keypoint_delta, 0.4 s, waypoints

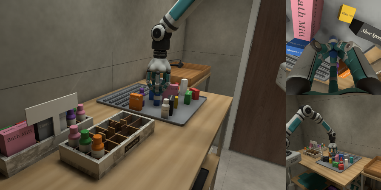R 81 272 881, 0 100 0, -72 0 -70, 15, tips 0 -15 146, 15 -5 146, 9 12 147, -9 12 146, -15 -4 146. Base. Camera 354, 1 32 95, 100 -5 0

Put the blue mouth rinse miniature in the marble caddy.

R500493499490500491511500511t500511494i485505490m490486490r509488491l515505491
